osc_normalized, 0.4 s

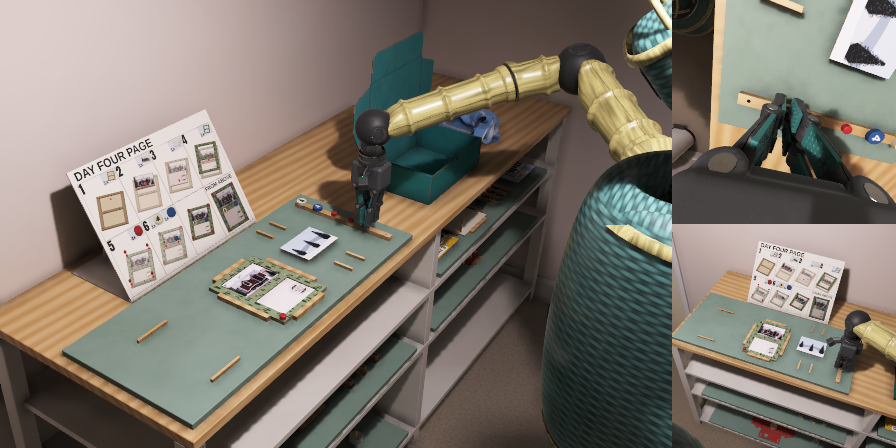R 750 -319 60, 1 1 -100, 100 -2 1, 8. Camera -69 1143 1044, 45 -73 -52, -84 -54 3

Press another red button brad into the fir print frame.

[-0.065, 0.417, 0.110, 0.000, 0.000, 0.000, 1.00]
